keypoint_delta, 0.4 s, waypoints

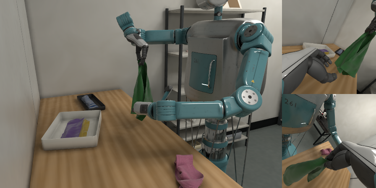R -2 154 1044, -2 100 -2, 65 0 -76, 0, tips 13 42 124, 22 48 125, 4 48 125. L 18 333 890, 20 42 89, 98 0 -22, 35, tips 15 -22 124, 21 -72 125, 4 -72 125. Base. Camera 532, -1 29 96, 100 2 0

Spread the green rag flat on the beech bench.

R495500498499500499505500505t505527488i497482492m501492496 L500505504504501499496501501t500500500i500500500m500500500 B500501500
